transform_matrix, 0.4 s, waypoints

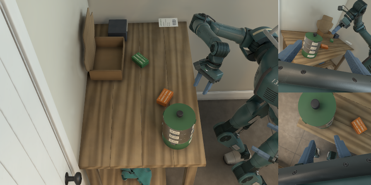R 431 -33 281, 34 13 -93, 38 -93 0, 48. L 307 286 316, 56 -83 -7, -82 -56 13, 110. Base. Camera 920 819 1515, -14 -59 -80, -96 27 -3
right matrix: 0.861 0.378 0.340 0.431 0.353 -0.926 0.134 -0.033 0.365 0.004 -0.931 0.281; gripper: 0.048
left matrix: 0.151 -0.815 0.559 0.307 0.014 -0.564 -0.826 0.286 0.988 0.132 -0.074 0.316; gripper: 0.110
base: 0.000 0.000 0.000

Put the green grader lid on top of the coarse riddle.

right matrix: 0.864 0.378 0.333 0.427 0.355 -0.926 0.130 -0.035 0.358 0.006 -0.934 0.282
left matrix: 0.151 -0.815 0.559 0.308 0.013 -0.564 -0.826 0.286 0.988 0.132 -0.074 0.316
